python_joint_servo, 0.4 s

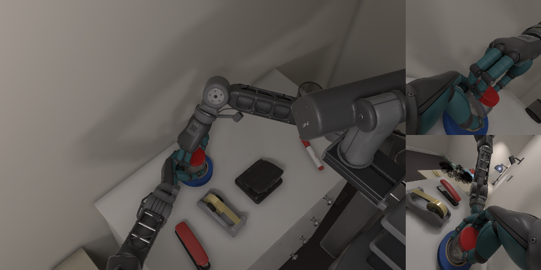R joints 49 21 -50 73 79 -77 -62, 565 -51 102, 0 1 -100, -9 100 1, 53, tips 16 11 124, 23 79 125, 7 79 125, -10 44 56. L joints 65 26 -111 72 59 16 88, 567 -50 50, -16 -89 -42, -99 17 0, 57, tips 15 -9 124, 24 -81 125, 7 -81 125, -10 -43 56. Torso joints 624. Camera 79 364 1240, 39 -36 -85, -67 -74 1
right.servo_j([0.856, 0.361, -0.872, 1.267, 1.385, -1.350, -1.074])
right.gripper.move(0.053)
right.move_thumb(0.016, 0.011, 0.124)
right.move_index(0.023, 0.079, 0.125)
right.move_middle(0.007, 0.079, 0.125)
right.move_ring(-0.010, 0.044, 0.056)
left.servo_j([1.137, 0.450, -1.929, 1.263, 1.034, 0.283, 1.536])
left.gripper.move(0.057)
left.move_thumb(0.015, -0.009, 0.124)
left.move_index(0.024, -0.081, 0.125)
left.move_middle(0.007, -0.081, 0.125)
left.move_ring(-0.010, -0.043, 0.056)
torso.move(0.624)

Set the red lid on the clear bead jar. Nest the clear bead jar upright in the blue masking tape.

right.servo_j([0.675, 0.441, -0.805, 1.585, 0.937, -1.147, -0.273])
right.gripper.move(0.038)
right.move_thumb(0.019, 0.056, 0.110)
right.move_index(0.020, 0.054, 0.119)
right.move_middle(0.006, 0.057, 0.119)
left.servo_j([1.135, 0.448, -1.931, 1.261, 1.034, 0.283, 1.537])
left.gripper.move(0.042)
left.move_thumb(0.020, -0.055, 0.111)
left.move_index(0.022, -0.058, 0.120)
left.move_middle(0.005, -0.059, 0.118)
torso.move(0.625)
